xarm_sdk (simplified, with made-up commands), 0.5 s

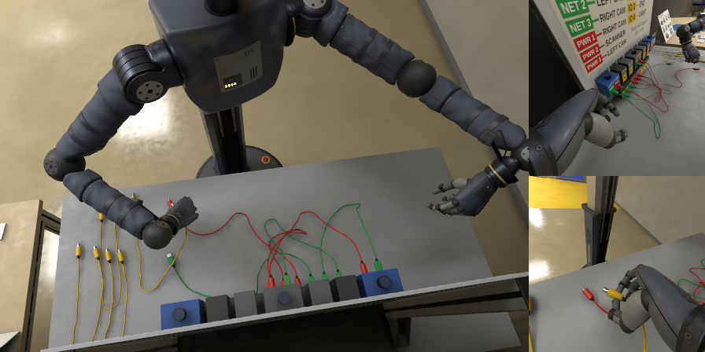R 248 -309 79, -30 -19 -93, -35 93 -8, 3, tips 18 34 106, 18 59 107, 7 45 63, -10 43 56, -22 42 51. L 615 303 296, -39 -25 -89, -53 85 0, 16, tips 15 -25 125, 15 -69 125, 6 -43 74, -10 -40 66, -21 -39 60. Base. Camera 671 -230 1108, -36 20 -91, 47 88 1
right.set_servo_cartesian([248.5, -309.0, 78.7, -175.3, -20.4, -160.8])
right.set_gripper_position(27)
right.move_thumb(17.9, 33.7, 105.5)
right.move_index(18.2, 58.6, 107.4)
right.move_middle(6.6, 45.0, 62.7)
right.move_ring(-10.4, 42.7, 56.2)
right.move_little(-21.9, 41.9, 51.1)
left.set_servo_cartesian([614.7, 302.9, 295.6, 180.0, -27.7, -147.8])
left.set_gripper_position(137)
left.move_thumb(14.7, -25.5, 124.8)
left.move_index(15.0, -68.6, 125.3)
left.move_middle(6.4, -43.4, 73.9)
left.move_ring(-9.9, -40.2, 65.8)
left.move_little(-21.0, -39.2, 59.8)
base.move(0.0, 0.0, 0.0)

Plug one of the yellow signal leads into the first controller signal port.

right.set_servo_cartesian([292.6, -271.3, 93.6, -170.1, -16.2, -141.4])
right.set_gripper_position(0)
right.move_thumb(18.1, 38.6, 103.8)
right.move_index(19.3, 53.6, 105.3)
right.move_middle(6.6, 45.1, 62.7)
right.move_ring(-10.4, 43.7, 55.3)
right.move_little(-21.6, 41.9, 51.1)
left.set_servo_cartesian([614.8, 303.0, 295.4, 180.0, -27.8, -147.8])
left.set_gripper_position(141)
left.move_thumb(14.5, -25.5, 124.8)
left.move_index(14.7, -68.6, 125.2)
left.move_middle(6.4, -43.7, 73.3)
left.move_ring(-10.0, -40.2, 65.4)
left.move_little(-20.7, -39.2, 59.9)
base.move(0.1, 0.0, 0.0)
